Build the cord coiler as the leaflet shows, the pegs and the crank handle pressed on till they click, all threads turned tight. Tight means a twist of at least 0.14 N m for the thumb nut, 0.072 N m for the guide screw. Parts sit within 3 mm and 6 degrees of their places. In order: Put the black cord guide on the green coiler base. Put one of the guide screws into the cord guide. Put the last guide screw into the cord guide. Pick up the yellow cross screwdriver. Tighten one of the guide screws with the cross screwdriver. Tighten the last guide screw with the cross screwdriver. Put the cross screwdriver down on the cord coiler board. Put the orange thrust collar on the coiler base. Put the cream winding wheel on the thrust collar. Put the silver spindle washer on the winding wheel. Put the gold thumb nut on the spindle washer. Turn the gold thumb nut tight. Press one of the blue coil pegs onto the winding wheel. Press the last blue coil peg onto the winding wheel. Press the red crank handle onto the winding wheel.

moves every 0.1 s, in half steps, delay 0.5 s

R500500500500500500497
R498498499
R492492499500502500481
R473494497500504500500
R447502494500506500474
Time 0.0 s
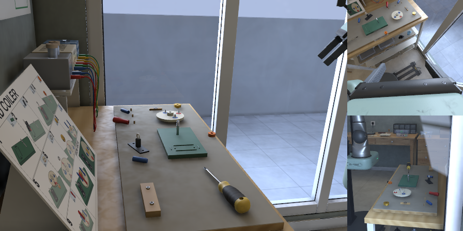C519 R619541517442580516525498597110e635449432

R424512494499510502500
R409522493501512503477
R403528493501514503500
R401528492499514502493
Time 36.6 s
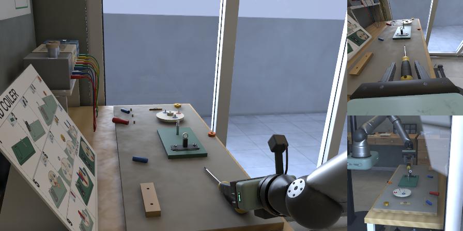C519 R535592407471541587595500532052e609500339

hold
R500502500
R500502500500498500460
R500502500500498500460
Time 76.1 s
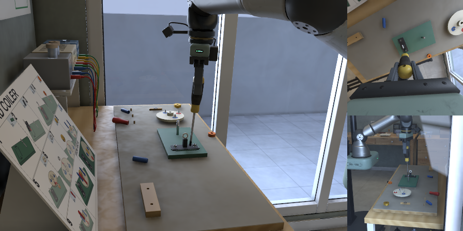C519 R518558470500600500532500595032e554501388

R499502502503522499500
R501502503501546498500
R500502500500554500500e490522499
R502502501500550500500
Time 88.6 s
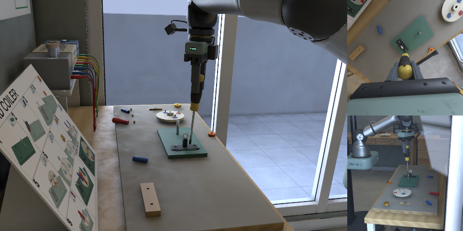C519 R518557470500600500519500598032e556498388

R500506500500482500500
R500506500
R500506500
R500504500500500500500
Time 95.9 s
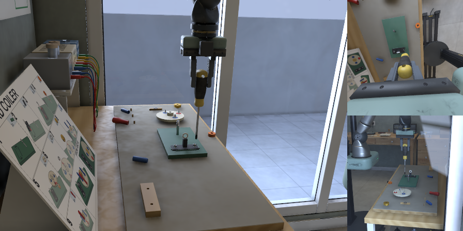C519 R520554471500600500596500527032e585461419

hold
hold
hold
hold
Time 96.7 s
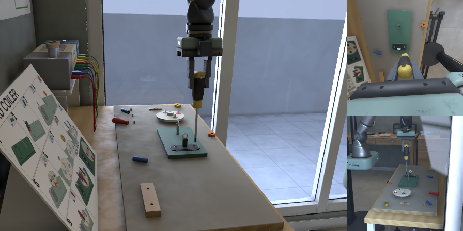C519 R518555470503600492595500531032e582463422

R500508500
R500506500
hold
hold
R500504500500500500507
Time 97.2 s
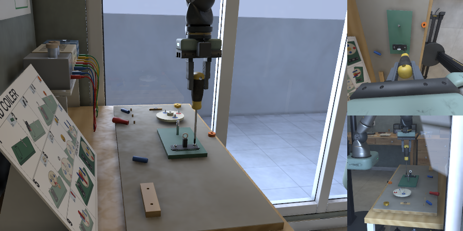C519 R518557470503600492595500531032e581464422

hold
hold
hold
R500504500508500503507
R499504502515500505500
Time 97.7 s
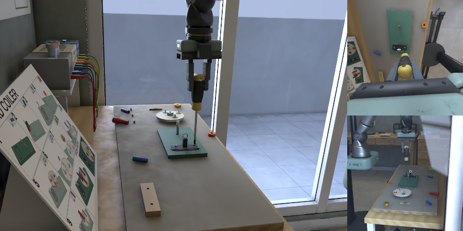C519 R518557470503600493595500531032e581464422

R500504500513500505500
hold
hold
hold
R500502500500500500490
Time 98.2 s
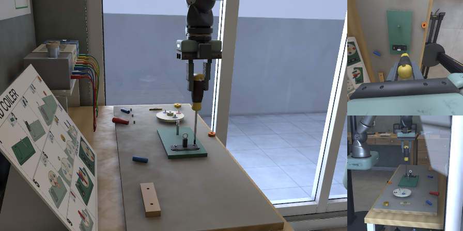C519 R518557470502600496595500531032e583463420

hold
hold
hold
hold
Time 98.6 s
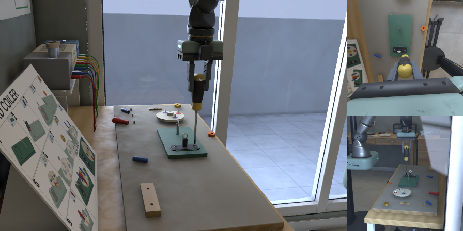C519 R518557470500600500595500531032e583462419

R500502500500546500500e491506484
R502502501500592500500
R501502498500604500500
R500502500500606500500e479514469
R498504499501606498500
R498504499501606498500
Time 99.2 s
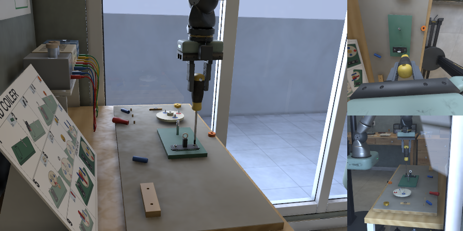C519 R518557471500600500599500517031e582463418

R500504500500606500500e478522467
R500502500500604500500
R498502499501604498500e474528465
R498502499501606498500
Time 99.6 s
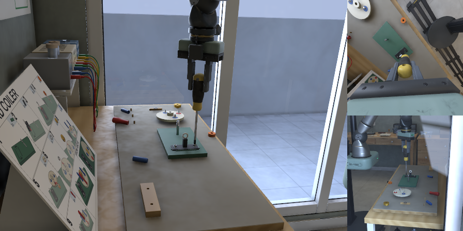C519 R518557470500600500580500440031e579466412

R500502500500606500500e474532465
R500502500500604500500
R498502499501604498500
R498502499501606498500e470538470
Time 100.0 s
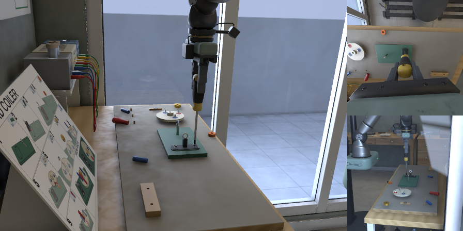C519 R518557471500600500511500401031e574471405

R500502500500606500500
R500502500500604500500e473540473
R500502500500604500500
R500502500500606500500e476542479
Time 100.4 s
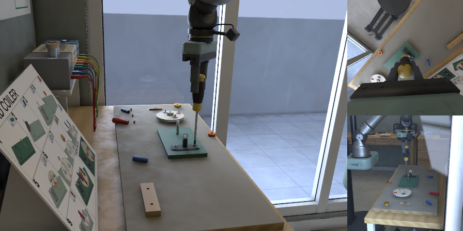C519 R518557471500600500435500424031e568478398

R499502502500606500500
R499502502501606498500e476542483
R502502501503604499500
R502502501503604499500e480542484
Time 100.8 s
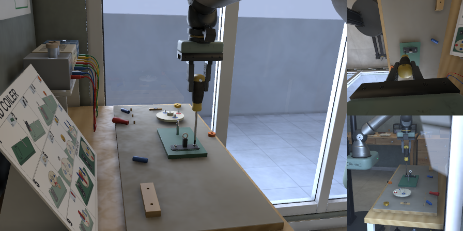C519 R518557471500600500400500496031e562486393

R502502501501606498500
R502502501501606498500e481540493
R502502501501606498500
R502502501501604498500e482540496
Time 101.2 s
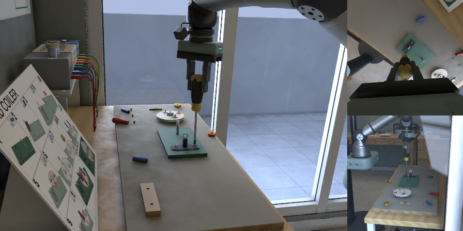C519 R518557471500600500429500570031e557495389

R502502501501604498500
R503502499501606498500e484538496
R501502498501606498500
R500502500501598498500e487532502
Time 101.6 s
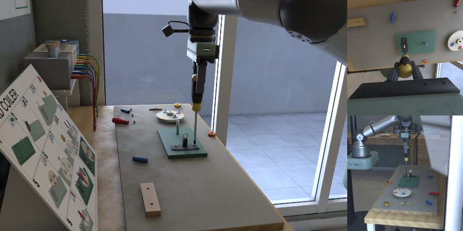C519 R518557471499600500503500600031e553503387

R500502500498560499500
hold
R501502498500502500500
hold
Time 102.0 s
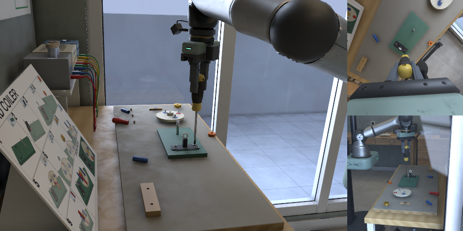C519 R518557471500600500575500566031e550511387

R500500500
R500494500498494499500
R500490500500482500500
R500492500500446500500e506484502
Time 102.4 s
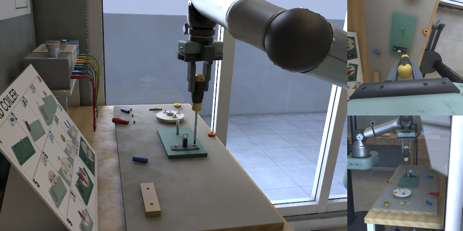C519 R518557471500600500590500544031e549514387

R499496502500410500500e509474503
R499498502500396500500
R500498500500394500500e514466503
R500500500500394500500
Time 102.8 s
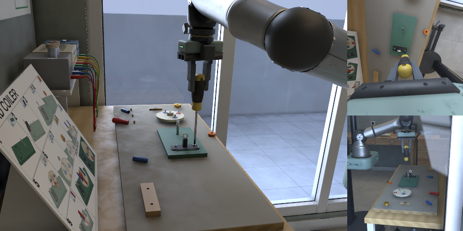C519 R518556471500600500587500549031e550512387

R498500499500394500500e516466504
R500498500500394500500
R500500500500392500500e517464506
R500498500500394500500
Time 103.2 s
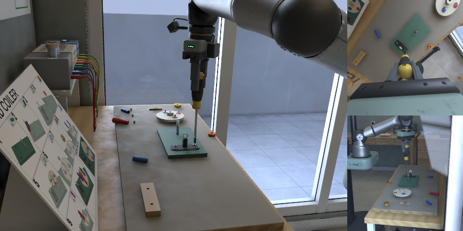C519 R518556471500600500530500596031e552506387

R498500499500394500500e520462509
R500500500500394500500
R500500500500394500500e522460514
R501498498500394500500
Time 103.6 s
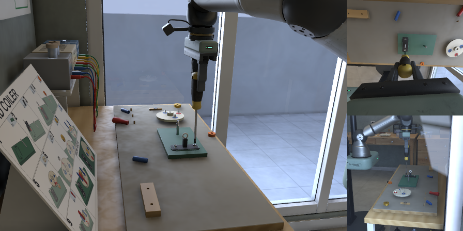C519 R518556471500600500449500586031e556498389

R501498498500392500500e525462520
R500498500500392500500
R500500500500394500500e525464524
R501500498500394500500
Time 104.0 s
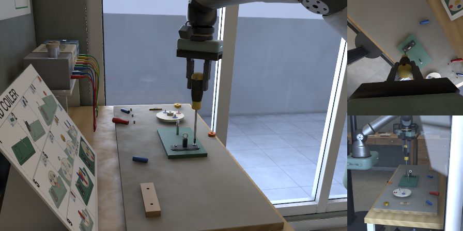C519 R518556471500600500402500521031e561489391

R501500498500394500500e527464527
R502498501500394500500
R500498500500394500500e525468530
R500498500500394500500
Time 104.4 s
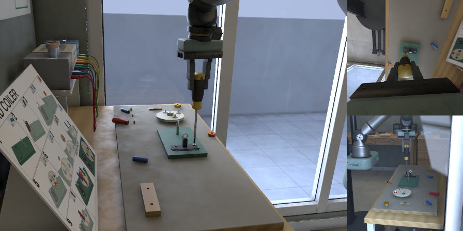C519 R518556471500600500419500442031e567480396

R500500500500392500500e525474530
R502500501500392500500
R502500501500394500500
R502498501500394500500e520480528
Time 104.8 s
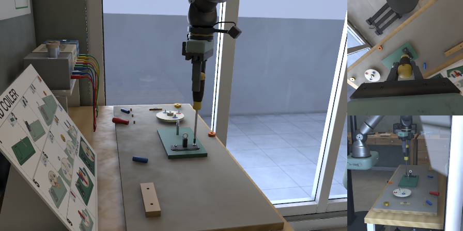C519 R518556470500600500488500401031e573472403

R500498500500394500500
R498500499500394500500
R499498502499394502500e518488526
R500498500499394502500
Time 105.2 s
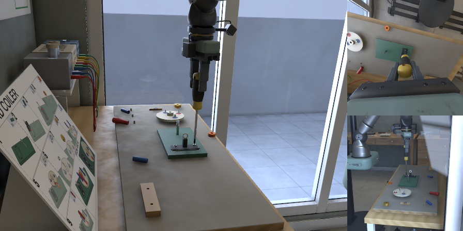C519 R518556471500600500565500424031e578466411

R500500500500400500500
R501504503500440500500
R500506500500482500500
R501506498
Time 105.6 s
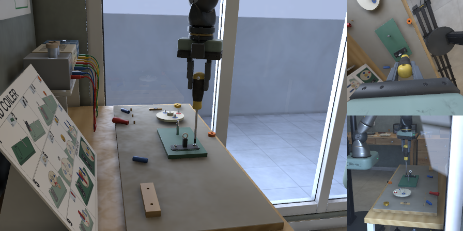C519 R518556471500600500600500497031e582463417

R500506500500500500500
R500506500
hold
hold
